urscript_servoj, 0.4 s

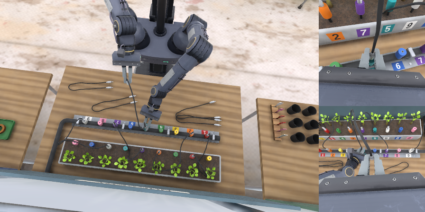R joints -53 10 -25 99 -34 48 35, 503 -105 1201, 62 5 -79, 8 -100 0, 10. L joints -14 61 6 95 32 -30 -48, 630 -17 885, 76 -24 -61, -30 -95 0, 11. Torso joints 542. Base. Camera 891 38 1957, -35 1 -94, -10 99 5
servoj([-0.9173, 0.1782, -0.4444, 1.7219, -0.6019, 0.8407, 0.6125]) # right
rq_move(232) # right
servoj([-0.2367, 1.0704, 0.1071, 1.6650, 0.5589, -0.5155, -0.8455]) # left
rq_move(230) # left
set_torso([0.542])
set_base([0.000, 0.000, 0.0000])

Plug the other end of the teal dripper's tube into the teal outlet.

servoj([-0.9148, 0.1814, -0.4443, 1.7170, -0.5980, 0.8414, 0.6082]) # right
rq_move(254) # right
servoj([-0.2262, 1.1107, 0.1000, 1.6578, 0.5549, -0.5056, -0.8407]) # left
rq_move(255) # left
